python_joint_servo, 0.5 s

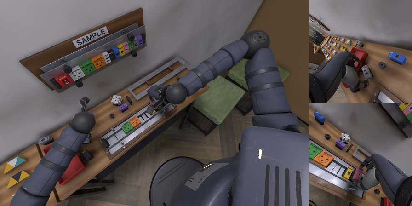R joints 111 29 -107 124 63 -74 95, 473 -44 96, 0 0 -100, 100 10 0, 25, tips 15 18 124, 15 72 125, 6 45 63, -10 42 56, -22 42 51. L joints 87 57 -87 113 56 -109 115, 515 331 74, 0 0 -100, -43 -90 0, 44, tips 15 -6 124, 15 -88 126, 6 -44 74, -10 -40 66, -21 -39 60. Torso joints 550. Base. Camera 181 132 711, 41 -25 -88, -54 -84 -2
right.servo_j([1.931, 0.509, -1.874, 2.157, 1.097, -1.300, 1.660])
right.gripper.move(0.025)
right.move_thumb(0.015, 0.018, 0.124)
right.move_index(0.015, 0.072, 0.125)
right.move_middle(0.006, 0.045, 0.063)
right.move_ring(-0.010, 0.042, 0.056)
right.move_little(-0.022, 0.042, 0.051)
left.servo_j([1.527, 0.992, -1.519, 1.976, 0.975, -1.900, 2.001])
left.gripper.move(0.044)
left.move_thumb(0.015, -0.006, 0.124)
left.move_index(0.015, -0.088, 0.126)
left.move_middle(0.006, -0.044, 0.074)
left.move_ring(-0.010, -0.040, 0.066)
left.move_little(-0.021, -0.039, 0.060)
torso.move(0.550)
base.move(0.000, 0.000, 0.000)

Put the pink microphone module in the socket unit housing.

right.servo_j([1.886, 0.490, -1.925, 2.152, 1.019, -1.278, 1.708])
right.gripper.move(0.010)
right.move_thumb(0.017, 0.038, 0.120)
right.move_index(0.018, 0.053, 0.120)
right.move_middle(0.006, 0.044, 0.063)
right.move_ring(-0.011, 0.042, 0.056)
left.move_thumb(0.014, -0.006, 0.124)
left.move_middle(0.006, -0.043, 0.074)
left.move_little(-0.022, -0.039, 0.059)
